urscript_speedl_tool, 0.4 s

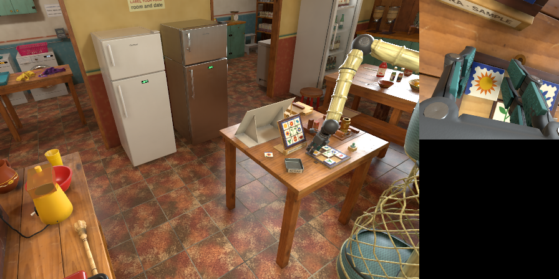R 632 955 1357, -14 93 35, 86 -6 51, 51. Base. Camera 1001, -2 53 85, 100 5 0

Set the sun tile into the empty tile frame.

speedl(in_tool([0.002, -0.003, 0.003, 0.03, 0.04, 0.02]), a=5)
rq_move(162)
set_base([0.000, 0.000, 0.000])
